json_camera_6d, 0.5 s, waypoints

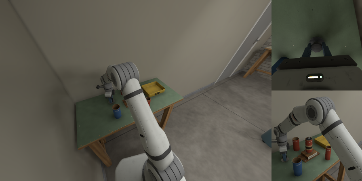R -226 87 833, -1 76 64, -1 -64 76, 37. Base. Camera 624, 0 -77 -64
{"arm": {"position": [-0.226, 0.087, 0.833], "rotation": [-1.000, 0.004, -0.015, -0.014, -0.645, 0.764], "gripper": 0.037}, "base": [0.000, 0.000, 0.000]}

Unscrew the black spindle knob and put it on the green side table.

{"arm": {"position": [-0.226, 0.087, 0.834], "rotation": [-1.000, 0.007, -0.017, -0.017, -0.644, 0.764], "gripper": 0.048}, "base": [0.000, 0.000, 0.000]}
